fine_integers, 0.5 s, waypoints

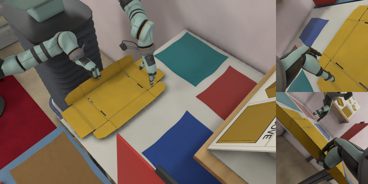R 353 -37 34, 32 1 -95, 95 3 32, 0, tips 15 34 89, 16 46 91, 5 38 52. L 527 94 87, -25 6 -97, -94 21 26, 51, tips 13 3 105, 13 -85 105, 5 -37 62. Base. Camera 915 -334 780, -42 41 -81, 71 71 -1
35277,-3705,3357,20140,20786,3429,0,1527,3375,8912,1567,4619,9072,530,3796,5231,52717,9408,8673,18500,-23176,-3004,5083,1261,288,10527,1284,-8457,10530,544,-3653,6188,0,0,0

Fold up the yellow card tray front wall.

35157,-3715,3059,20127,20496,3645,0,1500,3746,8766,1624,4167,8851,530,3800,5226,55096,7974,7803,18964,-22103,-3447,4556,1253,-56,10107,1286,-8018,10335,523,-3646,6329,1,-1,0
